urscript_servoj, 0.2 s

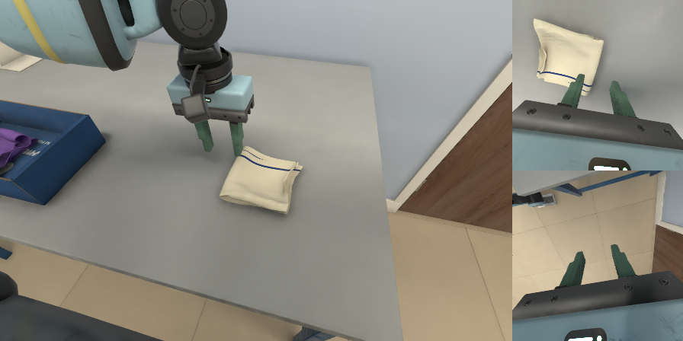R joints 138 58 -78 113 -75 107 -32, 466 -289 152, 1 0 -100, 100 0 1, 46. L joints 147 36 -103 105 108 -83 65, 510 147 82, -1 -5 -100, 0 100 -5, 45. Torso joints 254. Base. Head 14 50. Camera 234 19 370, 62 16 -77, 24 -97 0
servoj([2.4160, 1.0131, -1.3633, 1.9688, -1.3145, 1.8753, -0.5598]) # right
rq_move(150) # right
servoj([2.5676, 0.6353, -1.8009, 1.8268, 1.8785, -1.4450, 1.1409]) # left
rq_move(152) # left
set_torso([0.254])
set_base([0.000, 0.000, 0.0000])
set_head([0.2442, 0.8726])

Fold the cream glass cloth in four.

servoj([2.5604, 0.6325, -1.8036, 1.8272, 1.8716, -1.4391, 1.1437]) # left
set_head([0.2457, 0.8724])
